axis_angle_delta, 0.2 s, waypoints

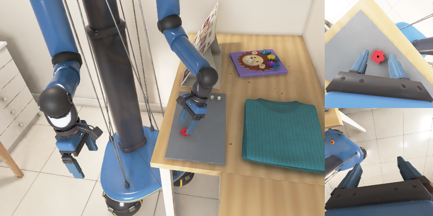R 430 -301 177, 9 4 -99, 76 -64 5, 94. L 375 90 47, -4 -40 -91, -100 9 0, 54. Base. Camera 977 -297 794, -67 33 -67, 50 86 -8

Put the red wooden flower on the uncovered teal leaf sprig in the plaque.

right position: 0.0 0.0 0.0
left position: 0.0 -0.3 -1.8; rotation: -0.12 0.27 0.95 0.3; gripper: 5.9
base: 0.0 0.0 0.0
